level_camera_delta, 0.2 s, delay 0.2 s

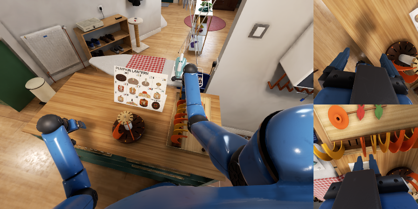R 186 691 592, 0 100 0, -20 0 -98, 22. L -450 652 315, -18 93 33, 87 0 49, 94. Base. Camera 1740, 0 80 60, 100 0 0

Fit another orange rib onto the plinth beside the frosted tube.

R503516505500503499500 L500500500 B500500500
